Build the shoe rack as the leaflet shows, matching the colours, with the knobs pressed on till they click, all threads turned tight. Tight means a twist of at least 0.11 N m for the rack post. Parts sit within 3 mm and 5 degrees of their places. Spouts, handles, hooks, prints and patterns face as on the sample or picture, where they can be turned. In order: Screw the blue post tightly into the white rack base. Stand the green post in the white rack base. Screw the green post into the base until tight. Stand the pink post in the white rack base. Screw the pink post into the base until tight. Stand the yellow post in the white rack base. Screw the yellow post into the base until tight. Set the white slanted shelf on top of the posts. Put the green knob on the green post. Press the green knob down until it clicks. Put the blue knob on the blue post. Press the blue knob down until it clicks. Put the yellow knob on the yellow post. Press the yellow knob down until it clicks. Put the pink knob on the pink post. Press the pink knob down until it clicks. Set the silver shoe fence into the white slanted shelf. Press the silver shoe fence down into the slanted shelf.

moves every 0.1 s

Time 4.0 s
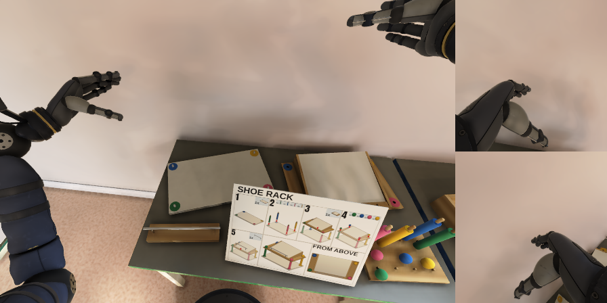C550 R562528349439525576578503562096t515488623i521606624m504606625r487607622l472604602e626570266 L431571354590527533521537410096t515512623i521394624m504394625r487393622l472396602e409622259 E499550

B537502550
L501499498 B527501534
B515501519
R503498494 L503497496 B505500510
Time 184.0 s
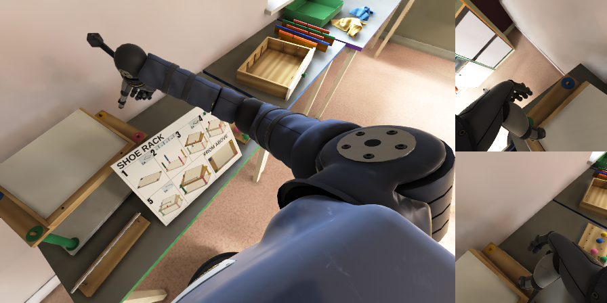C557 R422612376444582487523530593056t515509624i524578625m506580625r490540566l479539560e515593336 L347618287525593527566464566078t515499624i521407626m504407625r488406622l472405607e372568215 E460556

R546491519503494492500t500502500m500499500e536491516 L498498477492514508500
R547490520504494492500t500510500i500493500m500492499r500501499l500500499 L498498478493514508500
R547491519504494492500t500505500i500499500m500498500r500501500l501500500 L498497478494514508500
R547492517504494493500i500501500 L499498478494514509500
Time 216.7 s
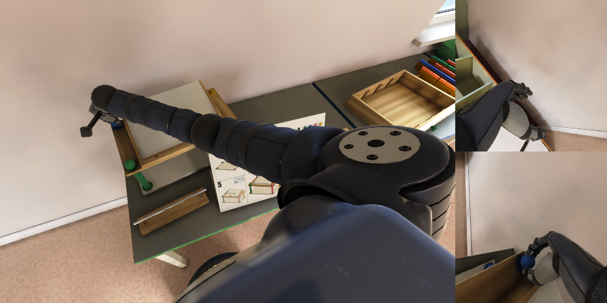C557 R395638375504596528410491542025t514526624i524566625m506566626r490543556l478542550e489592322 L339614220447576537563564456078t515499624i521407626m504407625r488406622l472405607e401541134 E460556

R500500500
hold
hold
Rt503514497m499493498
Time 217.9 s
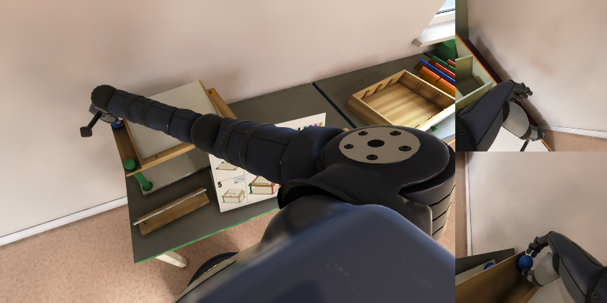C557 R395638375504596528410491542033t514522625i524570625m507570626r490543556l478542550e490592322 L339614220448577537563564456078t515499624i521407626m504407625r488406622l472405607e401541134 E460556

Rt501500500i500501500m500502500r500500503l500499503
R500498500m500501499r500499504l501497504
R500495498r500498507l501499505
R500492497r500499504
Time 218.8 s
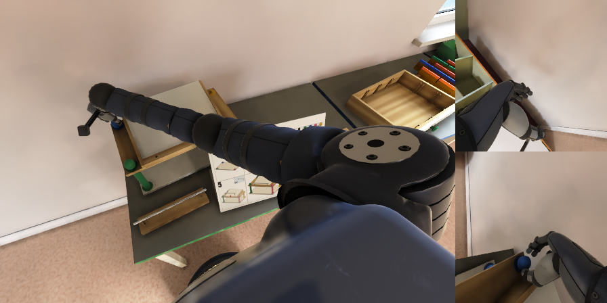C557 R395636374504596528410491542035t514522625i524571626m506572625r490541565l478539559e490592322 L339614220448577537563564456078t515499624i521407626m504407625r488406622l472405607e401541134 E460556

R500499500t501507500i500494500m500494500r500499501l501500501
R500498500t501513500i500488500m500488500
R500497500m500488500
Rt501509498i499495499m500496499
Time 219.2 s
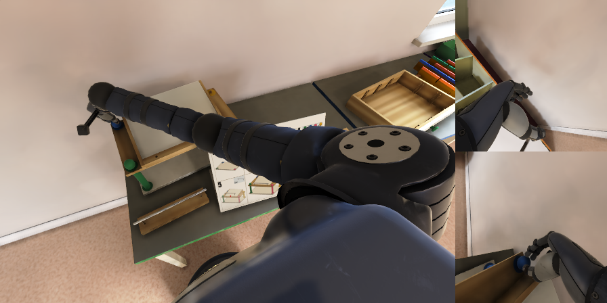C557 R395635374504596528410491542014t515532625i524560626m507561625r490540566l479539559e490592322 L339614220448576537563564456078t515499624i521407626m504407625r488406622l472405607e401541134 E460556

Rr500501498l500500499
R500501500t500508498i499496499m500497499l500500498
R500503500t500508498i500495499r500500497
R500507500t500505499i500496500m500497500r500500498l500500498
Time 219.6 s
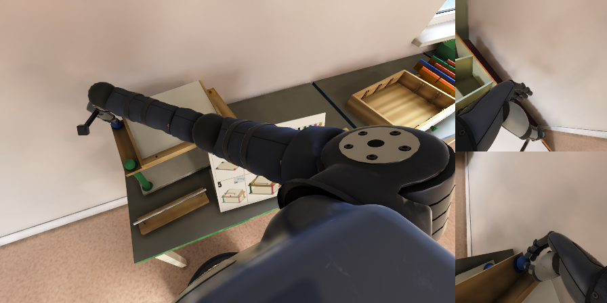C557 R395635374504596529410491542008t515536624i523558625m507559624r490540563l479539557e490592323 L339614220448576537563564456078t515499624i521407626m504407625r488406622l472405607e401541134 E460556

R500511500
R501515501
R501518501i500499499
hold
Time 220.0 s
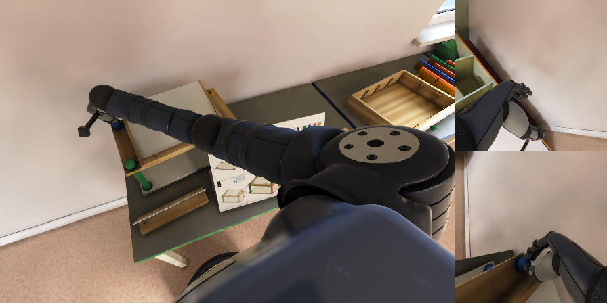C557 R394636375503595530410490542010t513534624i523556624m506561625r490541562l479539556e489592323 L338614220447576538562565456078t515499624i521407626m504407625r488406622l472405607e400541135 E460556

R502517502
Rr500500499
hold
R502517503
R502520503
R502522503
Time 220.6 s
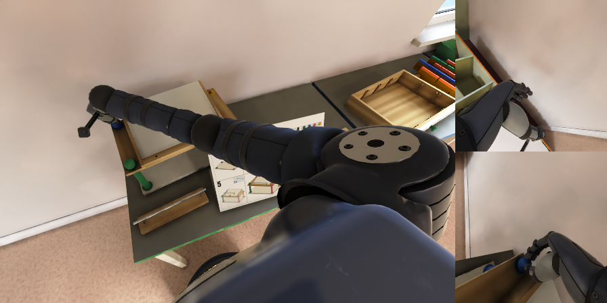C556 R394636375503595530410489542010t512534624i523556624m506561625r490540562l479539556e488592323 L338614220447576538562565456078t515499624i521407626m504407625r488406622l472405607e400541136 E460556

hold
hold
hold
R502514503i500501501m500498500
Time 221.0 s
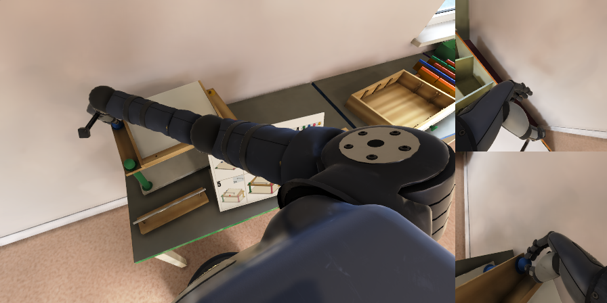C556 R394636375503595530410490542010t512534624i523556624m506561625r490540562l479539556e488592323 L338613220447576538562565456078t515499624i521407626m504407625r488406622l472405607e400541136 E460556

R502508503t503499500i500507501m500503500r500500501l500500501
R502503503t503489501i501515502m500511501r500500502l500500502
R502498503t503483501i500519501m500516501r500500504
R502487502500501500500t502482501r500500502l500500502
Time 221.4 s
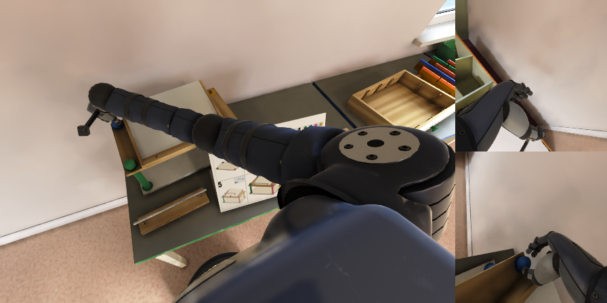C557 R396635374505596528410492543036t515522625i524573626m506573626r490540565l478539558e490592322 L339614220448577537563564456078t515499624i521407626m504407625r488406622l472405607e401541134 E460556

R503474501500502501500r500500502
R507463501499505501500t500497500
R514456503498508501500l501500501
R526459507499510500500
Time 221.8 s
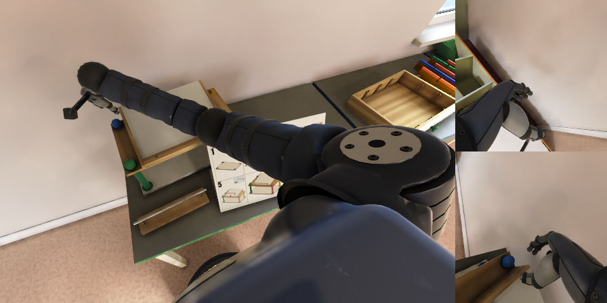C557 R400618375505596527414490551046t515516625i523577626m506577626r490540566l479539559e492591326 L339614220448576537563564456078t515499624i521407626m504407625r488406622l472405607e401541134 E460556

R538469509499510500500
R547482511498510501500
R552492512498510501500e538514513
R554497513499509501500
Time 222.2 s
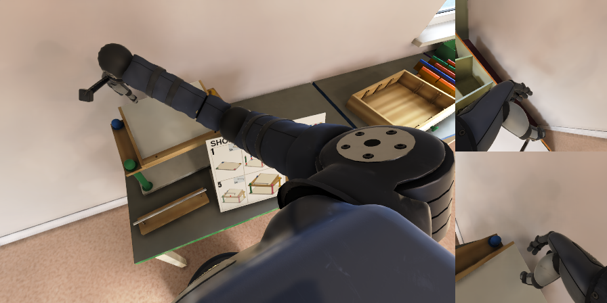C557 R421611380507597524423490563046t515516625i523577626m506577626r490540566l479539560e505595331 L339614220448577537563564456078t515499624i521407626m504407625r488406622l472405607e401541134 E460556

R554499513499509500500
R554500512498510500500
R553500512498510501500
R554500512498509501500
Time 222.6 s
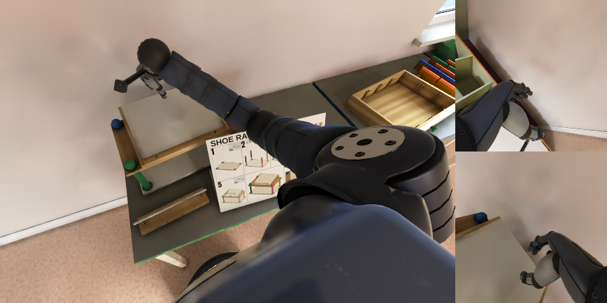C557 R445610385509597521433490574046t515516625i523577626m506577626r490540566l479539560e523601333 L339614220448577537563564456078t515499624i521407626m504407625r488406622l472405607e401541134 E460556

R554499512499509501500
R554499512499510501500
R553499512499510501500
R553499512499509501500
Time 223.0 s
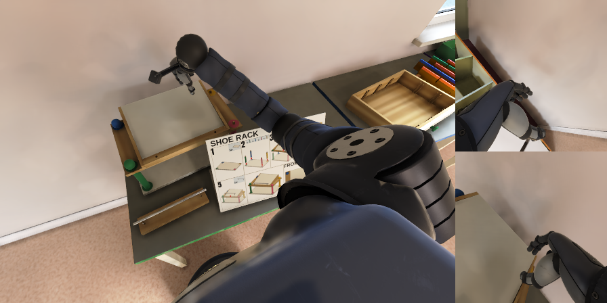C557 R468610390509598519445489583046t515516625i523577626m506577626r490540566l479539560e540603333 L339614220448577537563564456078t515499624i521407626m504407625r488406622l472405607e401541134 E460556

R553499512499509500500
R553499512499509500500
R553499512499509501500
R553499511499509501500e539494493
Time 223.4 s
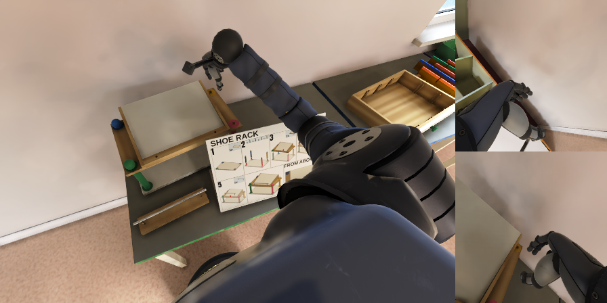C557 R492609394510598516457490590046t515516625i523577626m506577626r490540566l479539560e557603330 L339614220448577537563564456078t515499624i521407626m504407625r488406622l472405607e401541134 E460556

R553500511499510501500
R553501510500510501500
R554502509500509501500
R554503507499509501500
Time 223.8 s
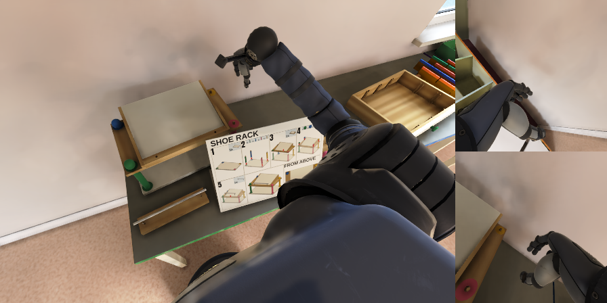C557 R516610398510598514470489595046t515516625i523577626m506577626r490540566l479539560e574600325 L339614220448577537563564456078t515499624i521407626m504407625r488406622l472405607e401541134 E460556

R554505506499509501500
R553507505500509501500
R553508504500509501500
R554510502500509501500
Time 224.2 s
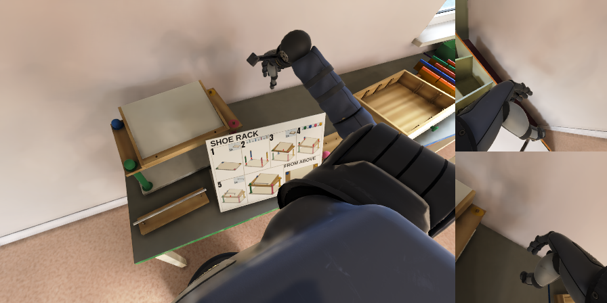C557 R540613400509599512484489598046t515516625i523577626m506577626r490540566l479539560e586600315 L339614220448577537563564456078t515499624i521407626m504407625r488406622l472405607e401541134 E460556

R553512500500509501500
R552515498500509501500
R552517496500509501500
R550519494500509501500
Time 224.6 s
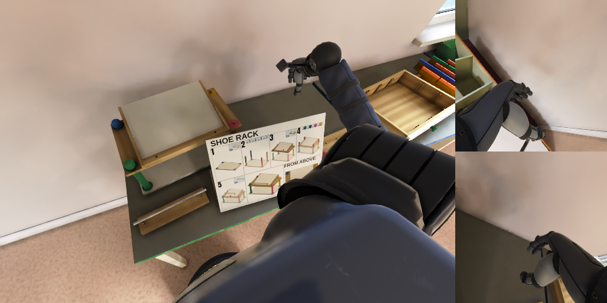C557 R563620399508599511498489599046t515516625i523577626m506577626r490540566l479539560e591603303 L339614220448576537563564456078t515499624i521407626m504407625r488406622l472405607e401541134 E460556

R549520492500509501500
R548523490500509501500
R547525488501509501500
R546525487501509501500
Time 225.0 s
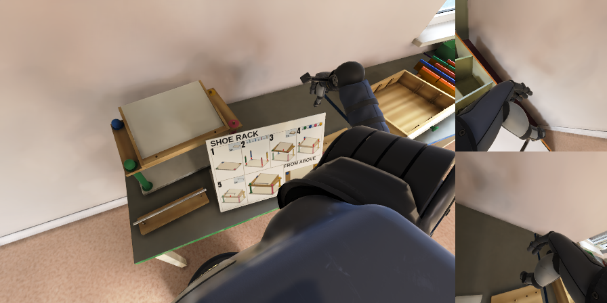C557 R584630394508599511512489599046t515516625i523577626m506577626r490540566l479539560e593608291 L339614220448577537563564456078t515499624i521407626m504407625r488406622l472405607e401541134 E460556

R546525487500509501500
R546526487500509501500
R546526487501509501500
R546526487501508501500
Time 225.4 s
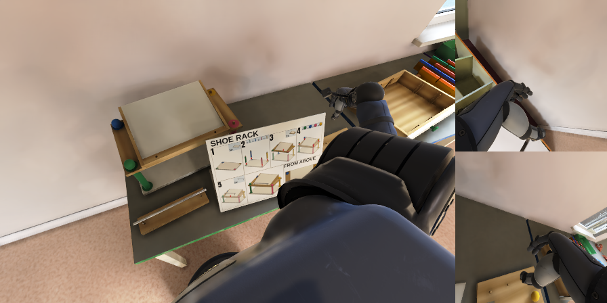C557 R605641388507599510525488596046t515516625i523577626m506577626r490540566l479539560e593610281 L339614220448577537563564456078t515499624i521407626m504407625r488406622l472405607e401541134 E460556

R545526487500508501500
R546526487500509500500
R546526487501509500500
R545526487501509501500
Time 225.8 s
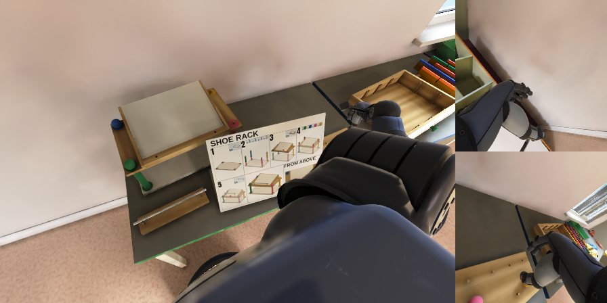C557 R625653382506599510538488592046t515516625i523577626m506577626r490540566l479539560e593611277 L339614220448577537563564456078t515499624i521407626m504407625r488406622l472405607e401541134 E460556

R544526487501509501500
R541529489501508501500
R535531491501507501500
R522527494501505500500
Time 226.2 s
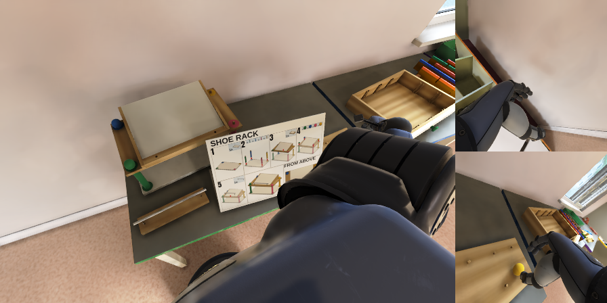C557 R642666377505599510548488587046t515516625i523577626m506577626r490540566l479539560e594610279 L339614220448576537563564456078t515499624i521407626m504407625r488406622l472405607e401541134 E460556

R509521497500503499500
R502512499
hold
R499500500500500500500
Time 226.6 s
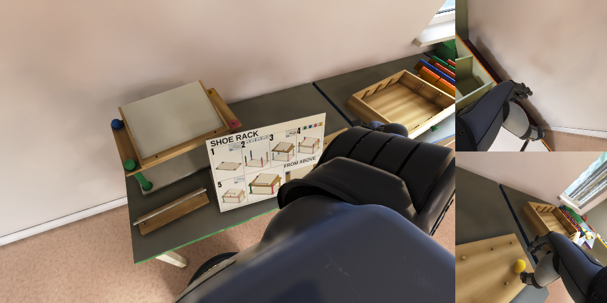C557 R643670376506599510550488586046t515516625i523577626m506577626r490540566l479539560e593611281 L339614220448577537563564456078t515499624i521407626m504407625r488406622l472405607e401541134 E460556

hold
R500501500
R500507501
R501513501
R501518501
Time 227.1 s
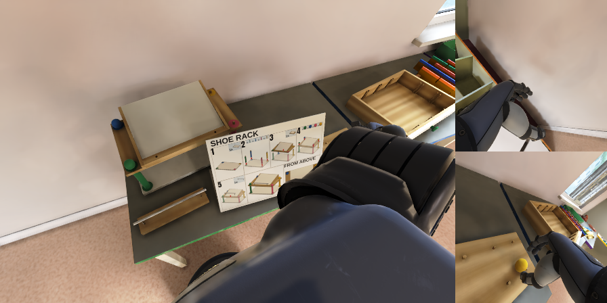C557 R643674377506599510550488586046t515516625i523577626m506577626r490540566l479539560e592611282 L339614220448577537563564456078t515499624i521407626m504407625r488406622l472405607e401541134 E460556

R501520501
R501518501
R501513500
R500507500
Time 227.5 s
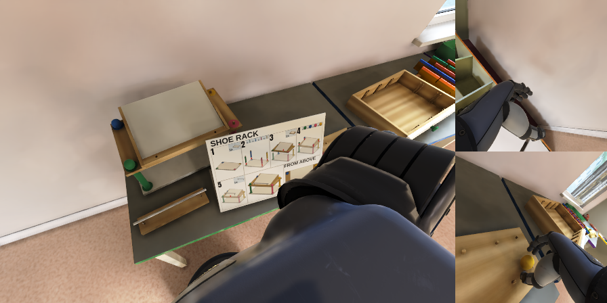C557 R643681377506599510550488586046t515516625i523577626m506577626r490540566l479539560e591611286 L339614220448577537563564456078t515499624i521407626m504407625r488406622l472405607e401541134 E460556

hold
hold
hold
Rt500509500i500491500m500491500
Rt500513500i500487500m500488500
